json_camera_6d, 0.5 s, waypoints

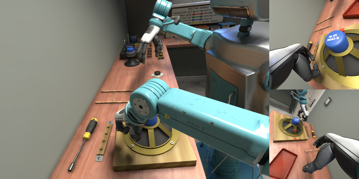R 73 -154 699, 10 84 53, -76 40 -50, 81, tips 15 -1 124, 21 94 126, 4 95 126. L -17 153 475, 7 88 48, 72 29 -63, 6, tips 17 -32 106, 18 -63 108, 7 -43 74. Base. Camera 1310, -10 -84 -53
{"right": {"position": [0.073, -0.154, 0.699], "rotation": [0.637, 0.358, -0.683, -0.765, 0.404, -0.502], "gripper": 0.081, "thumb": [0.015, -0.001, 0.124], "index": [0.021, 0.094, 0.126], "middle": [0.004, 0.095, 0.126]}, "left": {"position": [-0.017, 0.153, 0.475], "rotation": [0.691, -0.389, 0.610, 0.719, 0.286, -0.633], "gripper": 0.006, "thumb": [0.017, -0.032, 0.106], "index": [0.018, -0.063, 0.108], "middle": [0.007, -0.043, 0.074]}, "base": [0.000, 0.000, 0.000]}

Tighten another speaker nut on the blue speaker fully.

{"right": {"position": [0.073, -0.154, 0.699], "rotation": [0.637, 0.358, -0.683, -0.765, 0.404, -0.502], "gripper": 0.081, "thumb": [0.015, -0.002, 0.124], "index": [0.021, 0.095, 0.126], "middle": [0.004, 0.096, 0.125]}, "left": {"position": [-0.021, 0.102, 0.460], "rotation": [0.238, -0.422, 0.875, 0.968, 0.025, -0.251], "gripper": 0.007, "thumb": [0.017, -0.032, 0.106], "index": [0.018, -0.063, 0.108], "middle": [0.007, -0.043, 0.074]}, "base": [0.000, 0.000, 0.000]}
